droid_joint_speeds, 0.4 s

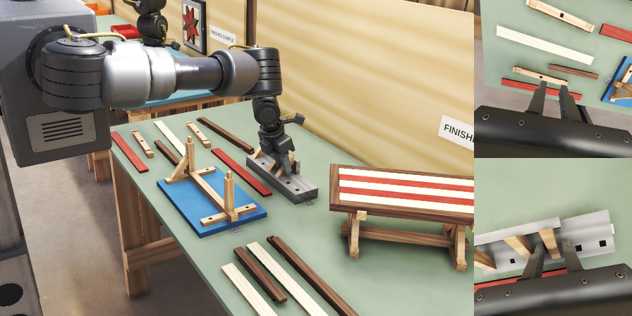R joints 83 -3 -113 58 -57 -12 -28, 657 -36 64, 34 0 -94, 0 -100 0, 31. L joints 114 56 -125 120 -71 4 -29, 437 391 207, 1 0 -100, 1 -100 0, 24. Torso joints 821. Base. Camera -66 -1016 714, 44 77 -46, 87 -49 1

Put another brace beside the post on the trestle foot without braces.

[-0.03, -0.01, -0.01, -0.05, 0.04, 0.00, -0.03, 0.72, 0.00, 0.00, 0.00, 0.00, 0.00, 0.00, 0.00, 0.78, 0.000, 0.000, 0.000, 0.000]
